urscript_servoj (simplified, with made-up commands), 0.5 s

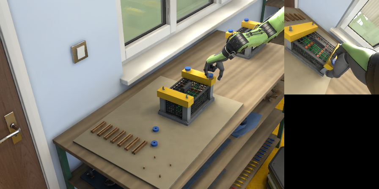R joints 15 36 91 -97 75, 483 -485 173, 2 1 -100, 15 -99 0, 26, tips 15 17 124, 17 72 125, 6 43 74, -10 40 66. Torso joints 868. Base. Camera 1778 203 1037, -62 -56 -55, -64 77 -6
servoj([0.2616, 0.6339, 1.5879, -1.6953, 1.3086])
rq_move(187)
set_thumb([0.015, 0.017, 0.124])
set_index([0.017, 0.072, 0.125])
set_middle([0.006, 0.043, 0.074])
set_ring([-0.010, 0.040, 0.066])
set_torso([0.868])
set_base([0.000, 0.000, 0.0000])

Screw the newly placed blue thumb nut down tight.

servoj([0.2796, 0.6577, 1.5232, -1.7212, 1.3568])
rq_move(176)
set_index([0.015, 0.078, 0.125])
set_middle([0.007, 0.044, 0.074])
set_base([0.000, 0.000, -0.0018])
